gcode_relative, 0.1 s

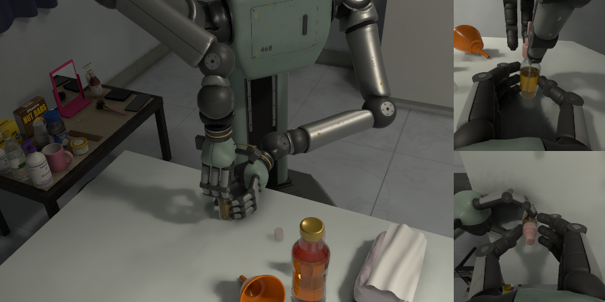R 487 -308 816, 0 0 -100, 75 -66 0, 25, tips 0 -21 143, 23 21 146, 0 22 146, -23 22 146. L 482 -304 756, 60 -79 -12, -80 -60 -1, 26, tips 0 22 144, 23 -22 146, 0 -22 146, -23 -22 146. Camera 1321 -527 1551, -78 22 -59, 31 95 -6

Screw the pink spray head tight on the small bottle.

T1 G91 G1 X0.0 Y0.0 Z0.0 A0.0 B0.0 C0.0 S26.6
T1 M100 (index) 0.0 -2.1 -0.1
T1 M100 (middle) 0.0 -2.0 0.0
T1 M100 (ring) 0.0 -2.0 0.0
T2 G91 G1 X0.0 Y0.0 Z0.0 A0.0 B0.0 C0.0 S11.1
